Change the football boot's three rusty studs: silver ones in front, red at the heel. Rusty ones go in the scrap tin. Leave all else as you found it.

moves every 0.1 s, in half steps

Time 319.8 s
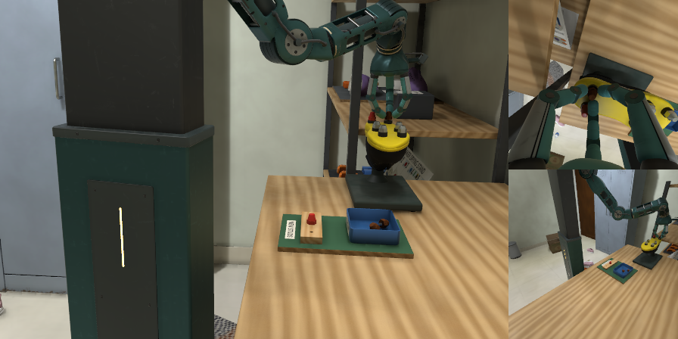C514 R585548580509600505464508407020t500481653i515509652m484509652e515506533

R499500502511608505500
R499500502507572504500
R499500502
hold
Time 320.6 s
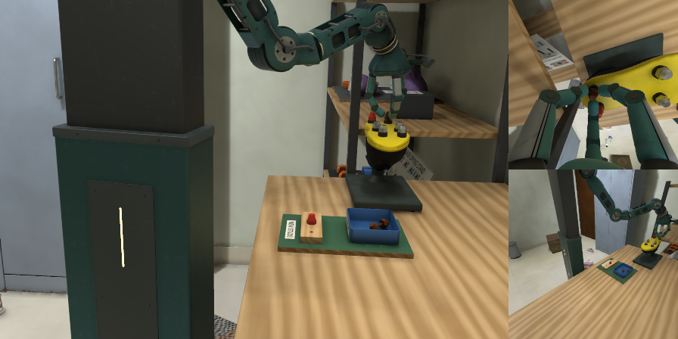C514 R585547580509599505422510438019t500482653i515509652m485509652e510509535

R499500502498498499500t500505500
R500500500498496499500t500505500i496498500m504498500
R500500500500496500500t500501500i496498500m500500501
R500502500500496500500t500501500i499500500m501500500
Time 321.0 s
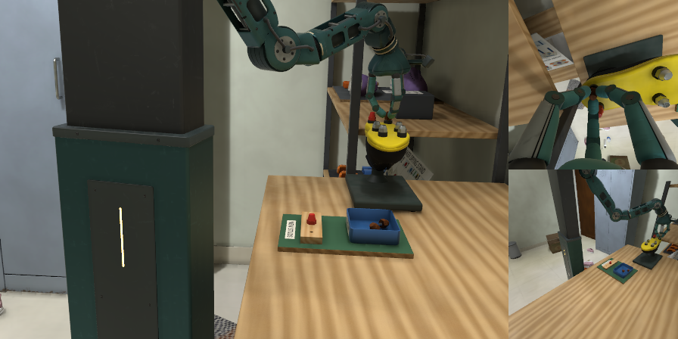C514 R585547580509599505423510437011t500486653i512507653m487508653e510509535

R500502500500492500500t500505497i495497497m506496497
R498502499496458498500t500509495i491495494m511494493
R498502499493418496500m510494494
R500502500489394495500t500509496i491495495
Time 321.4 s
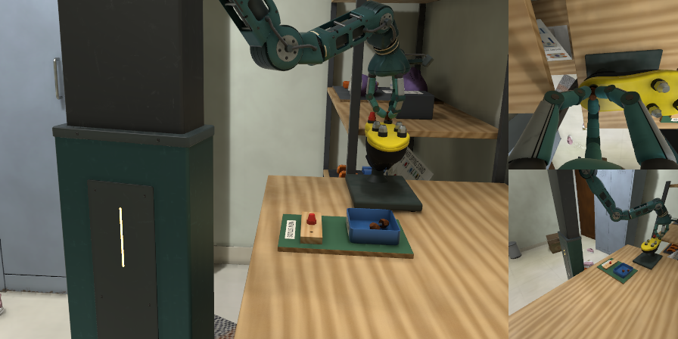C514 R584548580509599505444509417009t500487652i511506652m489507652e512508534

R501500498489390495500t500510495i490494494m510494494
R501500498491388496500t500511495i488493493m512493493
R501502498491388496500
R501502498491388496500
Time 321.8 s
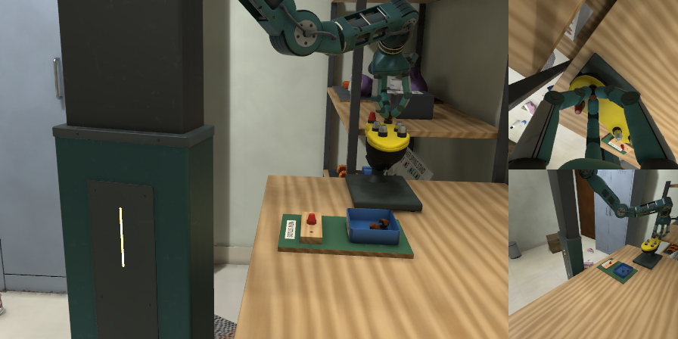C514 R584548580509599505519503402008t500488652i510506652m489506651e522499535

R501502498489390495500
R501502498489394495500
R501502498491400496500
R501502498493426496500
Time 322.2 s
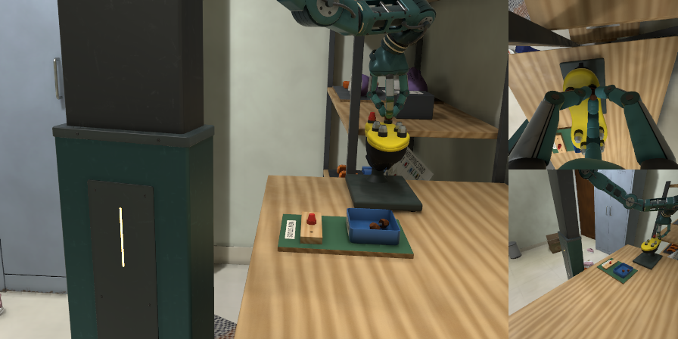C514 R584548580509599505581496441008t500488652i510506652m489506651e533484540

R501502498496464498500
R501500498498490499500t500509496i489494494m510494495
Rt500510495i488493493m511493494
R501502498m511493494
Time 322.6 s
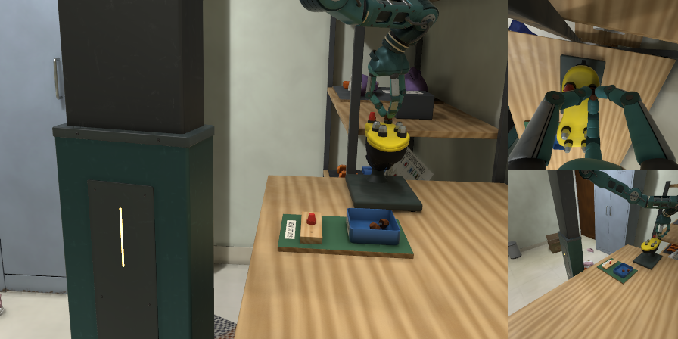C514 R584547580509599506589495456008t500488652i511506652m489507652e536478542

Rt500505498i494496497m506497497
R502500496500504500500t500499500i501500500m500500499
Rm499500500
R501500498500506500500t500498500i501501500m499501500
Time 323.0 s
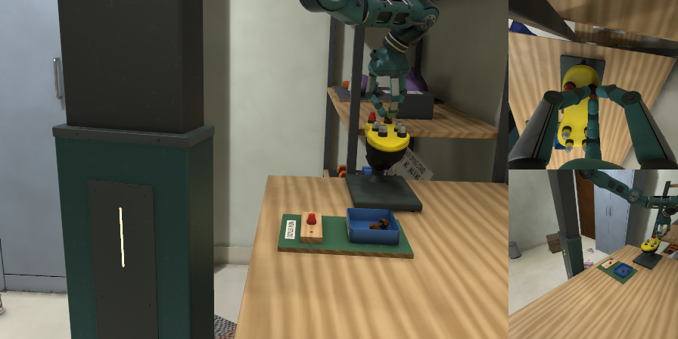C514 R584547580509599505589495454011t500486653i512507653m488507652e536479542

R501500498502530501500t500498499i501501499m498501500
R501500498505566503500t500498500i502501500m497502500
R500502500507592504500t500498500i502501500m498501500
R500500500509602504500t500499500m499500500
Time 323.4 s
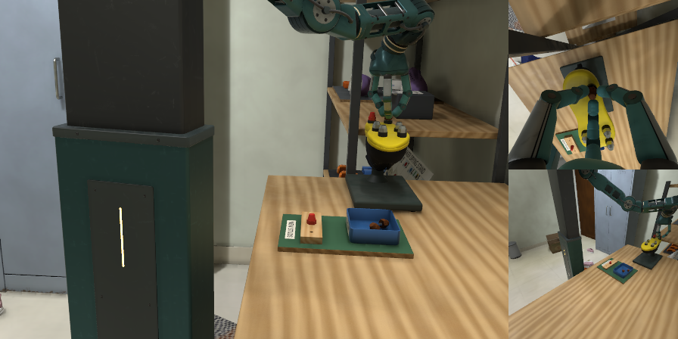C514 R585548580509599504558498418016t500483652i514508652m486508652e530490538

R498500499511602505500
R498500499511602505500
R497500501509602504500
R499500502509604504500i501500500
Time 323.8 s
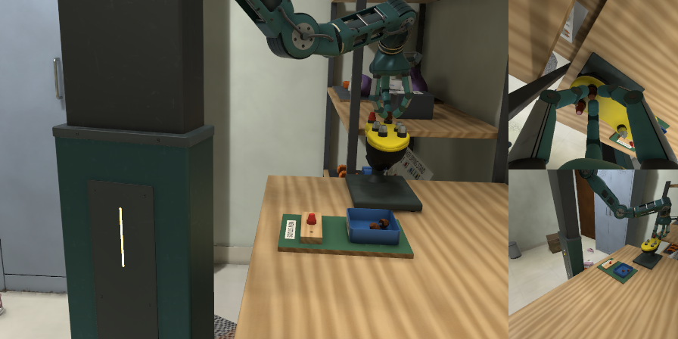C514 R585547580509600505489506401017t500483652i514508652m486508652e519502534

R499500502507578504500
R499500502504538500500t500499500m499500501
hold
R500502500500500500500
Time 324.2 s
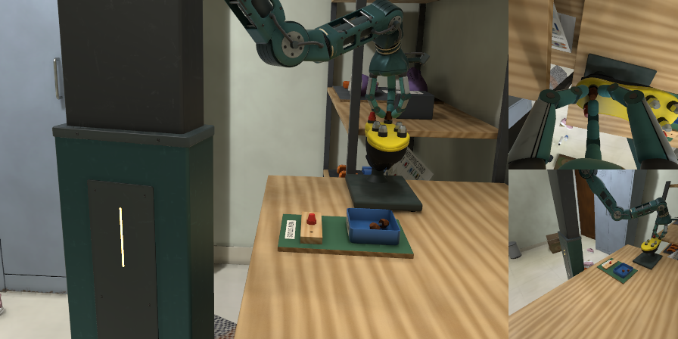C514 R585547580510599505463508407018t500482652i515509652m485509652e514506533

Ri501500500
Ri499500500
Rt500504500i496498500m504497500
R498500499500498500500
